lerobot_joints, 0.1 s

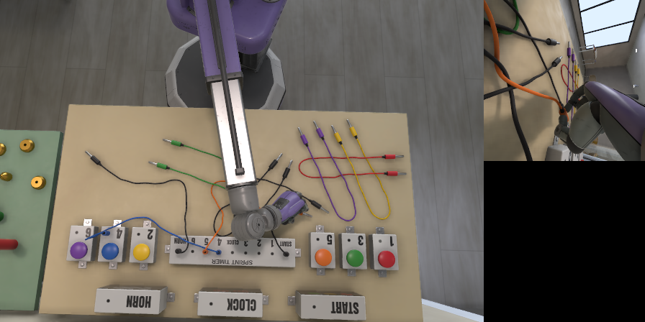R joints -32 87 247 50 -99 -154, 564 505 39, 4 62 -79, -100 7 0, 0, tips 19 37 105, 19 59 103, 7 32 70, -8 29 64, -17 31 57. Torso joints 528. Base. Camera 718 388 1120, -21 -9 -97, -38 92 0
{"j1.pos": -31.9, "j2.pos": 86.8, "j3.pos": 247.2, "j4.pos": 49.9, "j5.pos": -99.3, "j6.pos": -154.4, "grip.pos": 0, "thumb_x.pos": 18.7, "thumb_y.pos": 37.1, "thumb_z.pos": 104.8, "index_x.pos": 19.1, "index_y.pos": 58.8, "index_z.pos": 103.4, "middle_x.pos": 6.8, "middle_y.pos": 32.4, "middle_z.pos": 69.6, "ring_x.pos": -7.7, "ring_y.pos": 28.9, "ring_z.pos": 64.5, "little_x.pos": -17.0, "little_y.pos": 31.2, "little_z.pos": 56.6, "t1.pos": 527.8, "forward.pos": 0.0, "left.pos": 0.0, "turn_left.pos": 0.0}

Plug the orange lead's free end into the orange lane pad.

{"j1.pos": -31.7, "j2.pos": 88.0, "j3.pos": 234.9, "j4.pos": 51.2, "j5.pos": -96.6, "j6.pos": -148.6, "grip.pos": 1, "thumb_x.pos": 22.1, "thumb_y.pos": 64.8, "thumb_z.pos": 79.7, "index_x.pos": 25.2, "index_y.pos": 33.6, "index_z.pos": 81.1, "middle_x.pos": 6.8, "middle_y.pos": 32.5, "middle_z.pos": 69.7, "ring_x.pos": -7.8, "ring_y.pos": 29.1, "ring_z.pos": 63.5, "little_x.pos": -16.6, "little_y.pos": 31.3, "little_z.pos": 57.2, "t1.pos": 527.8, "forward.pos": 0.0, "left.pos": 0.0, "turn_left.pos": 0.0}
